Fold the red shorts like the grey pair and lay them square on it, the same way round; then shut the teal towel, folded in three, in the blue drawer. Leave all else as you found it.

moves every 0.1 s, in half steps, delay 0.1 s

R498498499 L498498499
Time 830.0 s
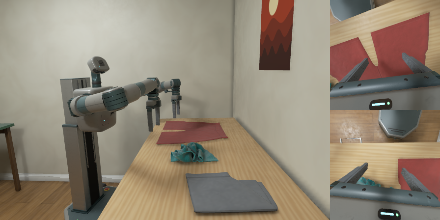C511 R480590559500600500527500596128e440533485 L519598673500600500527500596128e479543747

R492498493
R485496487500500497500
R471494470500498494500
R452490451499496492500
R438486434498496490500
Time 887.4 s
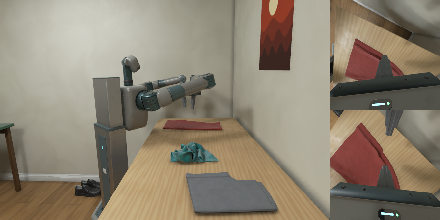C511 R557591715494599514590500543000e571525620 L543592743506599486590501543000e456541761

hold
hold
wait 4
R500500497
hold
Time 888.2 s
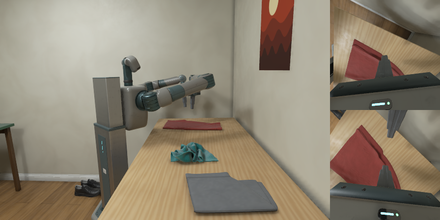C511 R557591716494599514591500542000e571525621 L544592743506599486591500542000e456541761

hold
hold
B500500499
B502502493
B505506482
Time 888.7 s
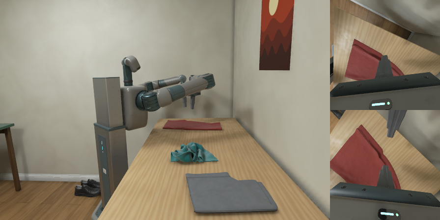C511 R557592715494599514591500542000e571525621 L544592743506599486591500542000e457541761

B508510468
B511514455
R498498499 B514517444
B517519435
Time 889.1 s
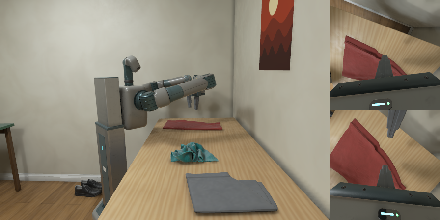C511 R566592707495599515595500533000e571525613 L557592735505599485595500533000e469541762

B519521428
B520522424
B521523422
B520522423
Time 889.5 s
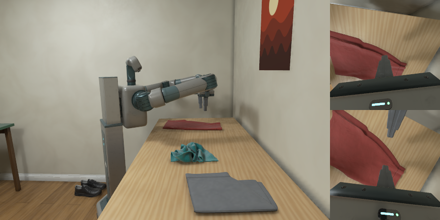C511 R583592686498599516599500512000e568525594 L580592716501599485599500512000e498541761

B519521426
B518519432
B516518440
B513515450
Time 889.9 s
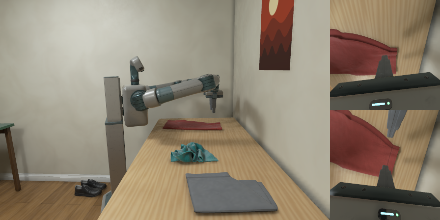C511 R595591663502599516600500491000e561525575 L598592693498599485600500491000e529541754

B509511462
B506507475
B502503488
hold
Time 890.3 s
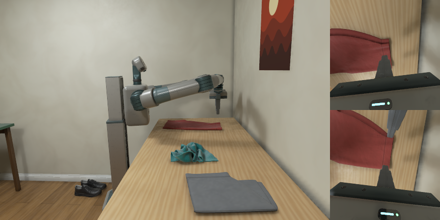C511 R599592651503599516598500481000e555525566 L605592680497599485598500481000e544541747

hold
hold
hold
R497508500500500500540 L497508500500500500540
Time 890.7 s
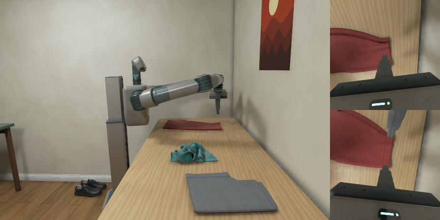C511 R599591650503599515598500481000e555525565 L605591680497599485598500481000e545541746

R496518502500500500540 L495518503500500500540
R493536505500500500540 L490536505500500500539
R492552506500500500521 L490552505
R491564508 L489562507
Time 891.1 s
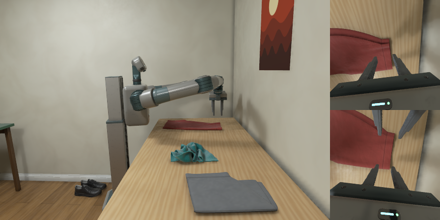C511 R598595651503599515598500481058e555527566 L604595681497599485598500481058e545543747

R491566508 L489566507
R491566508 L488566508
R491566508 L488566508
R491566508 L488566508500498500500e495534512
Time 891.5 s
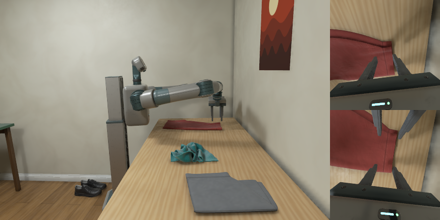C511 R597607652503599515598500481058e556533566 L603607682497599485598500481058e544549750

R491564508500498500500 L489564507
R492552506 L492552506
R493538505 L492538503
R495520503 L496520502
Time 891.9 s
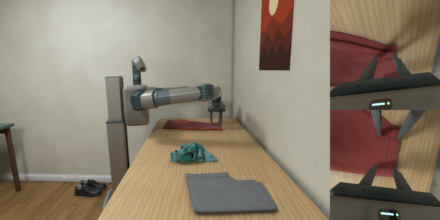C511 R596618654503599515598500482058e558539567 L601618683497599485598501482058e543555753

hold
hold
hold
R498500499
R498502499 L497502500
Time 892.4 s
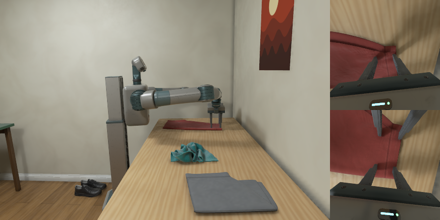C511 R596620654503599515598500482058e558540567 L601620683497599485598500482058e543557753

R500506500 L497506497
R499508502 L497510497
R499510502 L497510497
R499510502 L498510499
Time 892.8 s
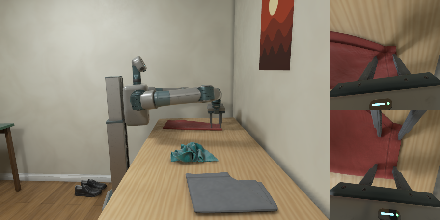C511 R596621654503599515598500482058e558541567 L601621683497599485598501482058e543557753

R499510502 L497510497
R499508502 L497510497
R499510502 L497512497
L497510497
